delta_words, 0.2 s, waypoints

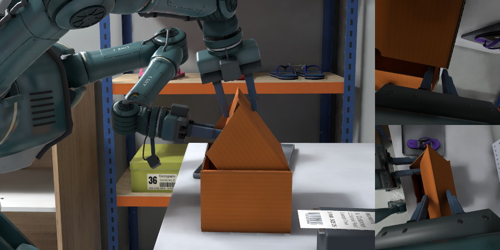R 97 141 1001, 24 92 33, 97 -23 -7, 44. L 69 213 1110, 98 17 -8, 8 -1 100, 22. Base. Camera 346, 0 17 99, 100 1 0

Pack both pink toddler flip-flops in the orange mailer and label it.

R down 2 tipaway 0 open 11 L left 9 up 1 away 1 tipaway 0 open 6 B500500500
